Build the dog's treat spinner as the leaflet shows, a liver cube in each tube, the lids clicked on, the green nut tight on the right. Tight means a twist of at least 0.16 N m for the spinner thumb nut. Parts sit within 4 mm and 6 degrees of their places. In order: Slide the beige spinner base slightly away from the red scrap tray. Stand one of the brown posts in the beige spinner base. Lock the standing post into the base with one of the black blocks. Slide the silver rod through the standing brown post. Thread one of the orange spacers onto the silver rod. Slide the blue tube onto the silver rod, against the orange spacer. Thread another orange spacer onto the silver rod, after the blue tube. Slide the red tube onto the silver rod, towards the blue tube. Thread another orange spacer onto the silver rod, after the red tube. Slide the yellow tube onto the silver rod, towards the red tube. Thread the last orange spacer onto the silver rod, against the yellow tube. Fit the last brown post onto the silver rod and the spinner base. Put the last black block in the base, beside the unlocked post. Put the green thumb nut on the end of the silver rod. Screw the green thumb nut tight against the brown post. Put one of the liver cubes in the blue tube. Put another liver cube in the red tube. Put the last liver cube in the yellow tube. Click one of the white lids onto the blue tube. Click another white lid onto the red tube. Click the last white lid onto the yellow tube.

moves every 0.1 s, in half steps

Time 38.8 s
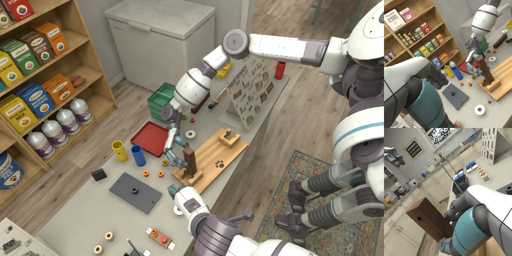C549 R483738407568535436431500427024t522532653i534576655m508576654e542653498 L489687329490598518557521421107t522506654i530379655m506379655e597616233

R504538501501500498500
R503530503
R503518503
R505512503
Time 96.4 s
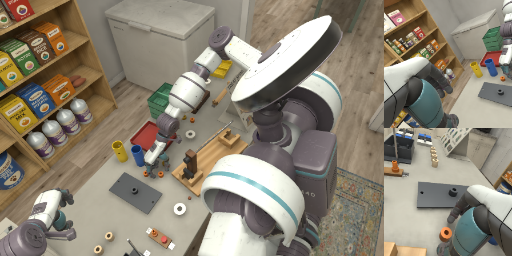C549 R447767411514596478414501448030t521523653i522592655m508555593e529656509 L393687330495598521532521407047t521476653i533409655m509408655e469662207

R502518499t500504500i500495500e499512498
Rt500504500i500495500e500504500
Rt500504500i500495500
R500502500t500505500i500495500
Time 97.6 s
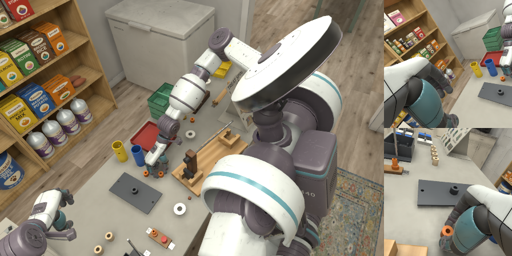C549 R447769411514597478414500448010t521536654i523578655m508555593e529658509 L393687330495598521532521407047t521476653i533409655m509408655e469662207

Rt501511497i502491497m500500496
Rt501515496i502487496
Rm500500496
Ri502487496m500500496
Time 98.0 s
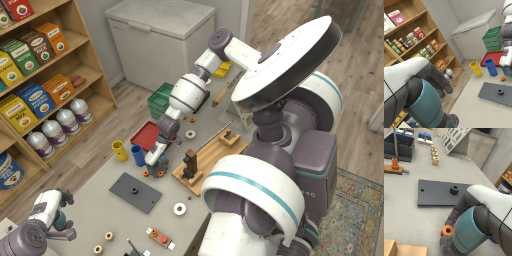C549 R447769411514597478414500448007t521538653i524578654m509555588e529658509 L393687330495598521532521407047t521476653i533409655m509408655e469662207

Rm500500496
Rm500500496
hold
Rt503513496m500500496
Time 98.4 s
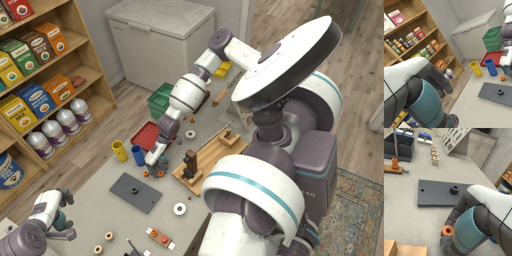C549 R447769411514597478414500448007t521538653i524577654m509555584e529658509 L393687330495598521532521407047t521476653i533409655m509408655e469662207

R500498500
Rm500500496
hold
hold
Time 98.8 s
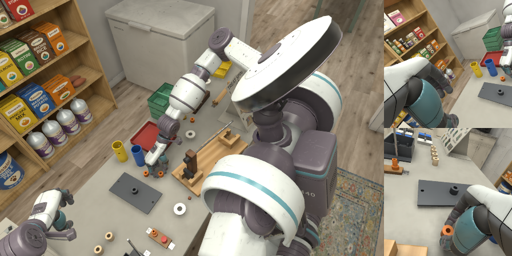C549 R447769411514597478414500448007t521538653i524577654m509555579e529658509 L393687330495598521532521407047t521476653i533409655m509408655e469662207

R503468501498502501500
R507436503496506498500e520460513
R526416514489518490500e548450524
R548422526480530480500e578460533
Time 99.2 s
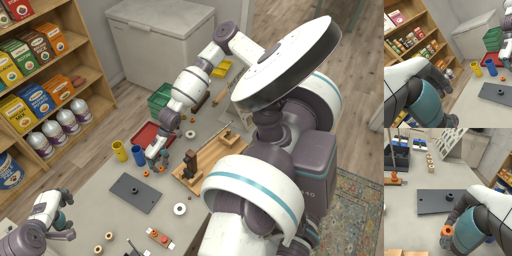C549 R449758412515595474412501453007t521538653i524577654m509555579e534652511 L392687330496598521532521407047t521476653i533409655m509408655e469662207

R563436536474540474500e600476538
R567448538470544472500e605486535
R567460538470544472500e609494530
R565462539471542469500e609494522
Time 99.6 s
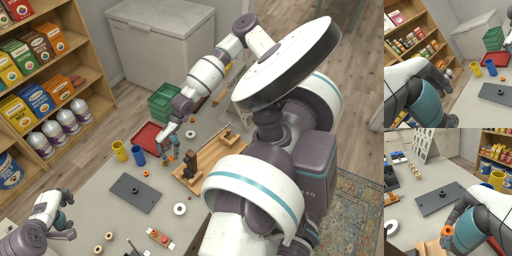C549 R464745419520583448402514484007t521538653i524577654m509555579e556648518 L393687331495598521532521407047t521476653i533409655m509408655e469663207

R568466535471542469500e611496517
R569468534469542470500e615496512
R570470536469542470500
R567466538471542469500
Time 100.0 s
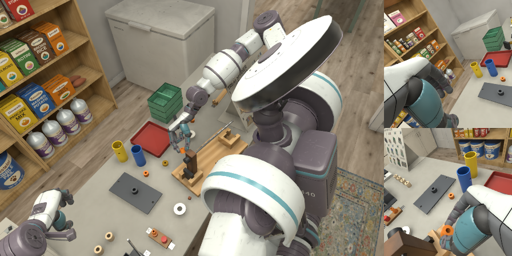C549 R478737426517565426406533508007t521538653i524577654m509555579e580648521 L393687330495598521532521408047t521476653i533409655m509408655e469662207

R568470535471542469500
R567470533469542470500
R568470535469542470500
R568468535469540470500
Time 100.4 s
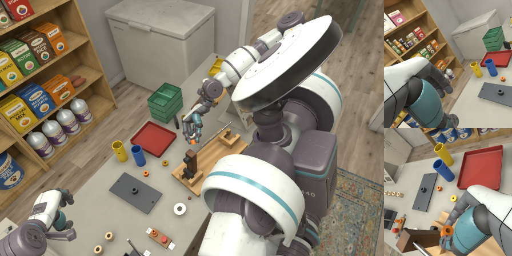C549 R491730432503545411421556526007t521538653i524577654m509555579e606649519 L393687330495598521532521408047t521476653i533409655m509408655e469662207

R568468535467540471500
R568468535467540471500
R568470535467540471500
R566470536466540472500
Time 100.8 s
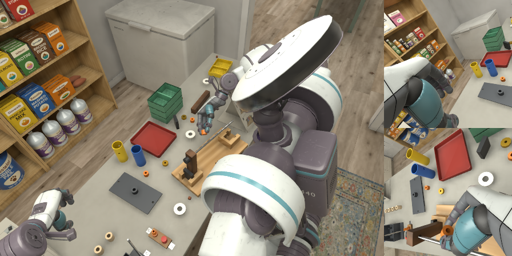C549 R504723439483525405443577530007t521538653i524577654m509555579e632650510 L393687330495598521532521408047t521476653i533409655m509408655e469662207

R566472536465540475500
R567472538465540475500
R566474541465540475500
R567478542465540475500
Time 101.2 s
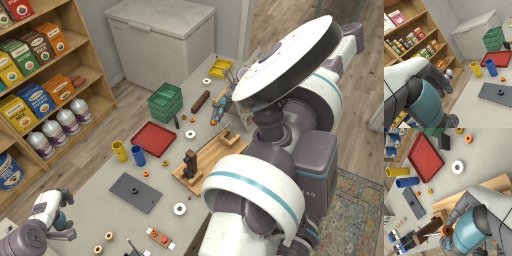C549 R517716448457507410467592522007t521538653i524577654m509555579e657651494 L393687330495598521532521408047t521476653i533409655m509408655e469662207

R569484544465540475500e596506410
R572488546465540475500
R574500552465540475500
R577512557466540472500e562486420
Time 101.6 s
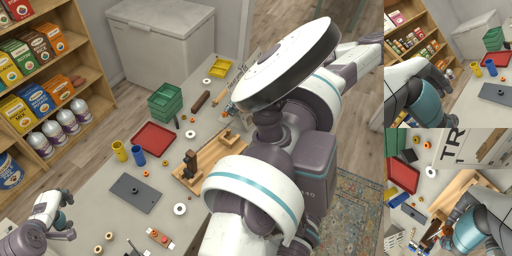C549 R529714457436497424486599508007t521538653i524577654m509555579e676651475 L393687330495598521532521408047t521476653i533409655m509408655e469663207

R578534559466536469500e547482436
R579550556467532467500e531476456
R575572540467526464500t503513497m500501499e513472482
R563580521469520463500e499472506
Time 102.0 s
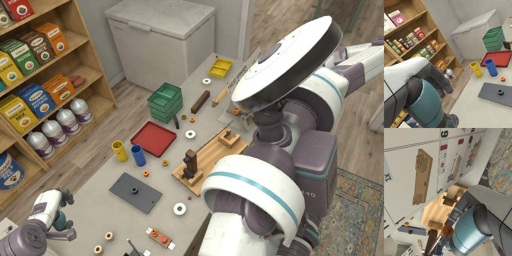C549 R546725469417499444511598481008t522538653i524577654m509555579e683646465 L393687330495598521532521407047t521476653i533409655m509408655e469662207

R531566492477512472500e486480523
R498540475486506483500e482490528
R488516477
R494506490
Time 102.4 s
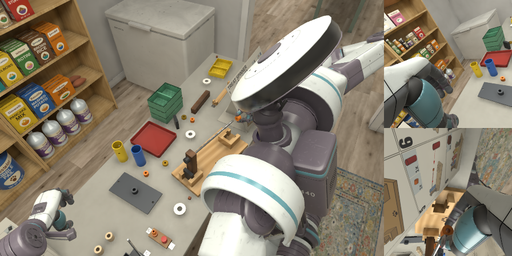C549 R547733466415503448520594472008t522538653i524577654m509556578e680644469 L393687330496598521532521407047t521476653i533409655m509408655e469662207

hold
hold
R500500500
hold
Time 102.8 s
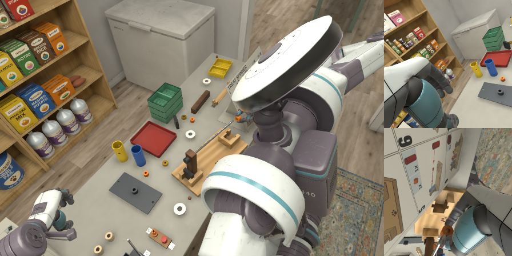C549 R547733466415503447521594472008t522538653i524577654m509556578e680644469 L393687330495598521532521407047t521476653i533409655m509408655e469662207

R493498497
R483496492500498500500
R475494487498498501500
R474496486
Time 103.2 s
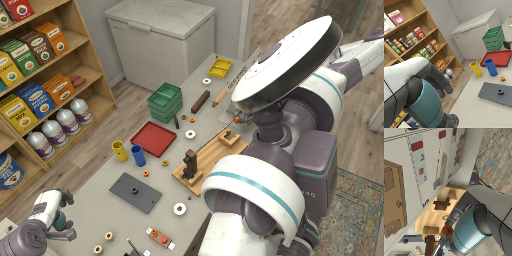C549 R543732464416503447521594472008t522538653i524577654m509556578e679644471 L393687330495598521532521407047t521476653i533409655m509408655e469662207

R478498484
R481498481
R480498480
R479498478e493504512
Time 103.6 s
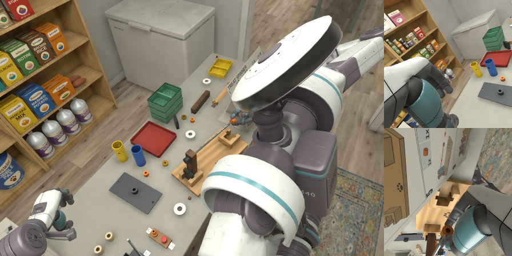C549 R539732460416502446521594472008t522538653i524577654m509556578e676644475 L393687330495598521532521407047t521476653i533409655m509408655e469662207

R475498476e488508515
R472496471
R475498476
hold
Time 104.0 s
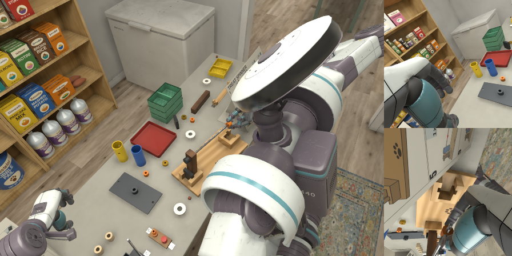C549 R534731455416502446521594472008t522538653i524577654m509556578e673645478 L393687330495598520532521407047t521476653i533409655m509408655e469662207

hold
hold
hold
hold
Rt502510498i501490498
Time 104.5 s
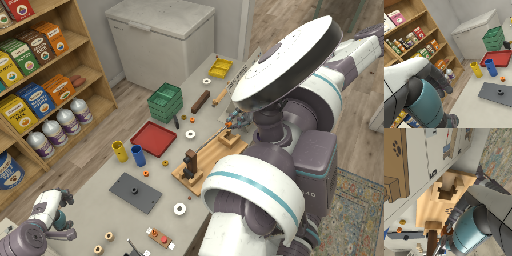C549 R534731455416502447521594472008t522538653i524577654m509556578e673645479 L393687330495598521532521407047t521476653i533409655m509408655e469662207

R501500502t500503499i500497499
Rt500499500i500501500
hold
Rt500499500
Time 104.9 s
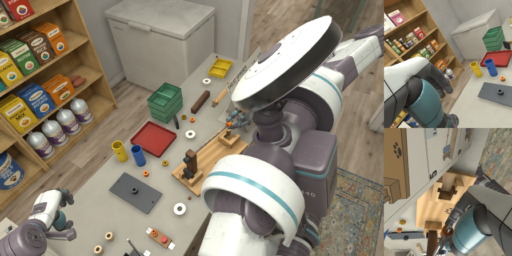C549 R534731455416502447521594472011t522537653i524579655m509556578e673645479 L393687330495598521532521407047t521476653i533409655m509408655e469662207

Rt500499500i500501500
Rt500497500i499503500
R503500501t500492500i499507500m500499504
R513500506t500490500i499510500m500498508
R527498516t500489500i499512500m500499510
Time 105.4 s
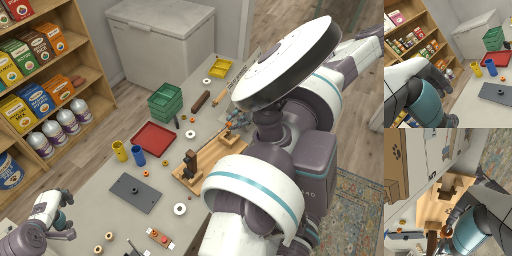C549 R535731455416503446521594472020t522530653i523586655m509555582e674645478 L393687330496598521532521407047t521476653i533409655m509408655e469662207

R543496527500498500500t500489500i499512500m500499509
R555492531502494503500t500489500i499512500m500500506e535496454
R554478525506480510500t500488500i499511500m500500504e528506458
R543462515509464518500t500488500i500511500e515514476
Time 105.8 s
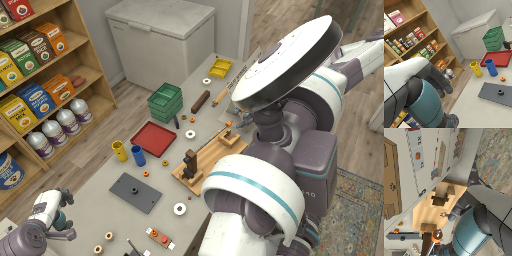C549 R545729461419501442519595475040t522517653i521601655m509554591e680644469 L393687330495598521532521407047t521476653i533409655m509408655e469662207

R524452504511452521500t500488500i500511500e500516500
R508448495512448526500t500491500i500508500
R497450488513448527500
R491450487512448530500
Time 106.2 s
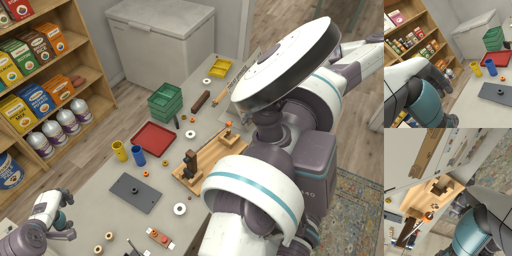C549 R550719459443496418509599489058t522505653i521612655m509554592e679647471 L393687330495598521532521407047t521476653i533409655m509408655e469663207

R488454484511450531500
R483456485512450533500e465518546
R479460485512452533500e458522549
R474464486510452534500e454514554
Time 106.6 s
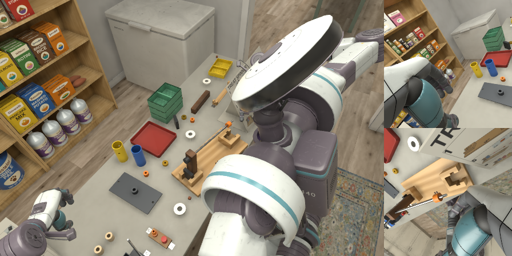C549 R548709455476495403489599498058t522504653i521612655m509554592e672650480 L393686330495598521532521407047t521476653i533409655m509408655e469662207

R471472485507454533500e441510559
R465472487508454535500e437504562
R463478486508454535500e430502564
R458482487508454535500
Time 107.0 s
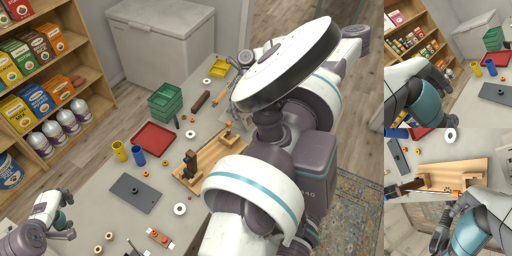C549 R543704452510500400466594497059t522504653i521612655m509554592e659651492 L393687330495598521532521407047t521476653i533409655m509408655e469662207

R455490489505454534500
R450492489505456537500
R446496490505456537500
R444500491504456536500
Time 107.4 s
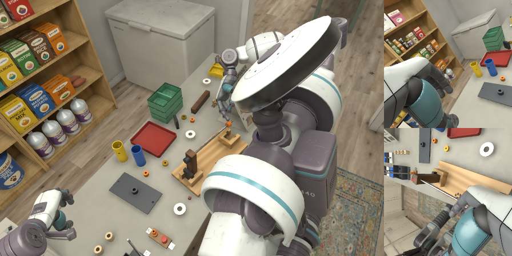C549 R535703450540511409445582486059t522504653i521612655m509554592e641649505 L393687330495598520532521407047t521476653i533409655m509408655e469662207

R440502491504456536500
R438504492502456537500
R437506491500456538500e388486541
R434508490500456538500
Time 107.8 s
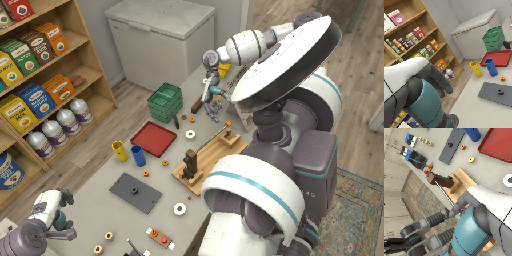C549 R524704449562525426433567467059t522504653i521612655m509554592e617647516 L393687330495598520532521407047t521476653i533409655m509408655e469662207

R432508491500458538500
R431510489498456537500
R431510489497456535500
R429510489497456535500e391498511
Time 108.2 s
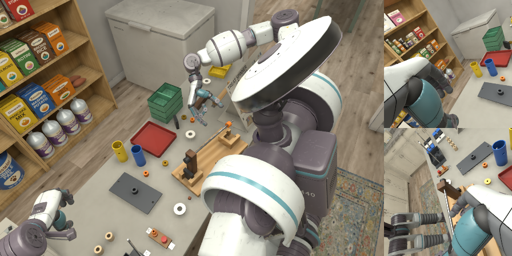C549 R510707448574543447432548444059t522504653i521612655m509554592e594647520 L393687330495598520532521407047t521476653i533409655m509408655e469662207

R429510489495456537500e392500505
R428510487495454537500e396504500
R429512486494454535500e398510497
R428510484494456535500e402510492
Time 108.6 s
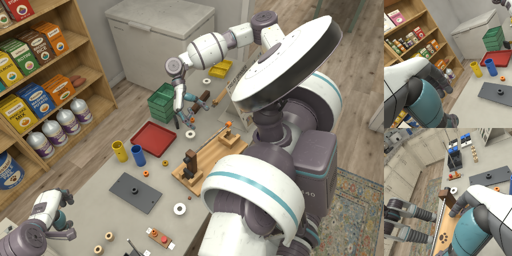C549 R497710447574558467442531425059t522504653i521612655m509554592e572647521 L393687330495598520532521407047t521476653i533409655m509408655e469662207

R428514484493454533500e404514488
R428510484491454534500e407514484
R425512484490454533500e406512479
R427514483490452533500
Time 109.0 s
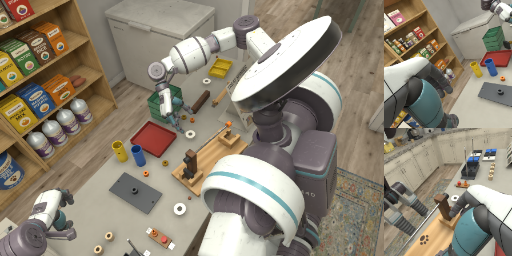C549 R482713445566574486464514408059t522504653i521612655m509554592e552650518 L393687330495598520532521407047t521476653i533409655m509408655e469662207

R427510483492452531500
R427512483492452531500
R426512481491452530500e416512466
R428514480488450529500e418510465
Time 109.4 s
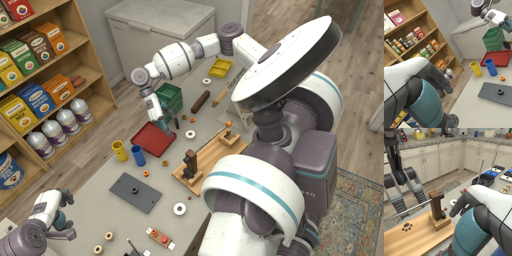C549 R464716442548588501500501400059t522504653i521612655m509554592e535654511 L393687330495598520532521407047t521476653i533409655m509408655e469662207

R426514481490450528500e420510461
R426516481490450528500e424516459
R425514479490450528500e427512457
R427518478488450526500e428514454
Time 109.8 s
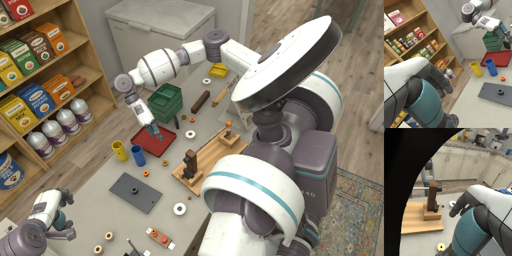C549 R448719438528596506535496407059t522504653i521612655m509554592e519657503 L393687330495598520532521407047t521476653i533409655m509408655e469662207

R428524480490448525500e430514450
R426526481489448524500e430514447
R423536480489448524500e433518443
R426548481490450521500e437524443
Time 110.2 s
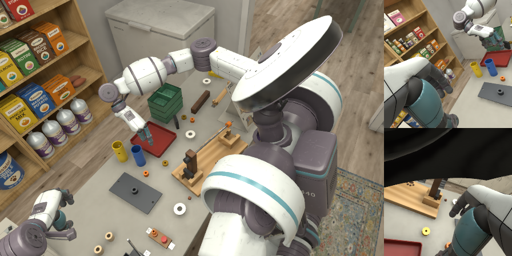C549 R431725434510599504567496426059t522504653i521612655m509554592e505660492 L393687330496598520532521407047t521476653i533409655m509408655e469662207

R440548484492458517500e449522450
R457544489496470512500e464518462
R478526495498484508500e481510481
hold
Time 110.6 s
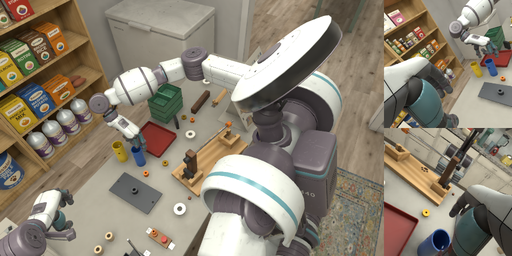C549 R421734431501600499583499444059t522504653i521612655m509554592e496664484 L392687330495598521532521407047t521476653i533409655m509408655e469662207

R500502500
hold
R500502500t500502500i500499500
R497518499500496500500t500505500i500496500
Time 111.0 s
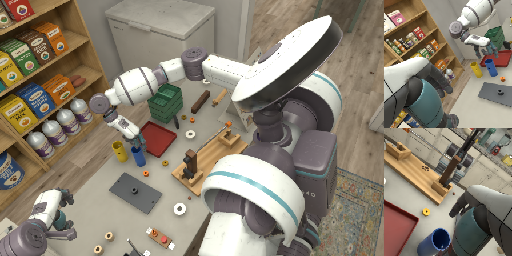C549 R421734431500600500583500444058t521504653i521612655m509554592e497664484 L393687330495598521532521407047t521476653i533409655m509408655e469662207

R493534500500494500500
R492548498500494500500t500504500i500496500
R494548502502496499500t500504500i500496500
R497544499t500504500i500496500e495516489
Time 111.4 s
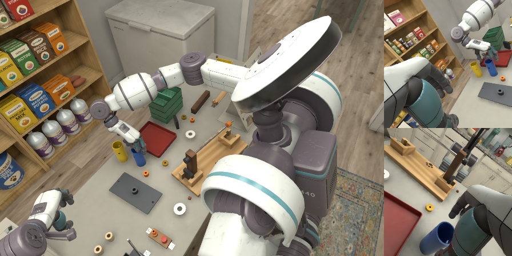C549 R420742431500600500585500447051t522509653i521607655m509554592e495669481 L393687330495598521532521407047t521476653i533409655m509408655e469662207

R500536500t500504500i500496500e497512492
R502522499t500504500i500496500e501506497
Rt500504500i500496500
R500500500t500504500i500495500
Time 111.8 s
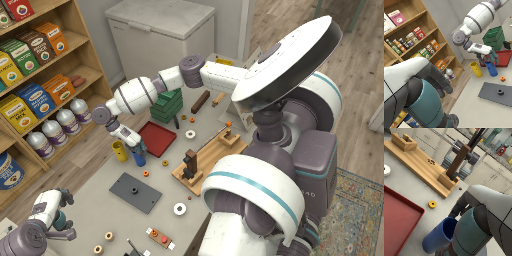C549 R420747430500600500585500447043t522514653i521602655m509554592e494671480 L393687330495598521532521407047t521476653i533409655m509408655e469662207

Rt500504500i500495500
Rt500504500i500495500
Rt500504500i500495500
Rt500504500i500495500
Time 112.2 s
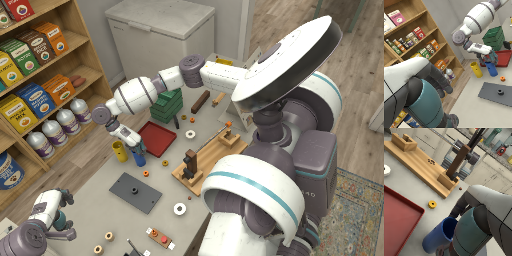C549 R420747430500600500585500447036t522519653i521596655m509554592e494671480 L393687330495598521532521407047t521476653i533409655m509408655e469662207

Rt500504500i501495500
Rt500504500i501494500
Rt500504500i501494500
Rt500504500i500494500
